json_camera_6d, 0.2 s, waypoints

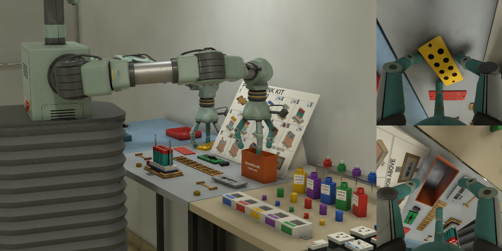R 218 66 2000, 0 98 20, -84 11 -54, 85, tips 0 -51 147, 44 25 147, -44 25 146. L 74 71 2458, 1 98 20, 81 11 -58, 75, tips 0 46 147, 39 -23 147, -39 -23 146. Base. Camera 577, -1 -98 -20
{"right": {"position": [0.218, 0.066, 2.000], "rotation": [0.548, 0.165, -0.820, -0.837, 0.112, -0.536], "gripper": 0.085, "thumb": [0.000, -0.051, 0.147], "index": [0.044, 0.025, 0.147], "middle": [-0.044, 0.025, 0.146]}, "left": {"position": [0.074, 0.071, 2.458], "rotation": [0.591, -0.167, 0.789, 0.807, 0.114, -0.580], "gripper": 0.075, "thumb": [0.000, 0.046, 0.147], "index": [0.039, -0.023, 0.147], "middle": [-0.039, -0.023, 0.146]}, "base": [0.000, 0.000, 0.000]}

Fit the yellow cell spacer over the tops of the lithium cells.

{"right": {"position": [0.218, 0.066, 2.001], "rotation": [0.548, 0.165, -0.820, -0.837, 0.111, -0.536], "gripper": 0.085, "thumb": [0.000, -0.051, 0.147], "index": [0.044, 0.025, 0.147], "middle": [-0.044, 0.025, 0.147]}, "left": {"position": [0.074, 0.072, 2.458], "rotation": [0.591, -0.165, 0.789, 0.807, 0.113, -0.580], "gripper": 0.066, "thumb": [0.000, 0.041, 0.147], "index": [0.036, -0.020, 0.147], "middle": [-0.035, -0.021, 0.147]}, "base": [0.000, 0.000, -0.001]}
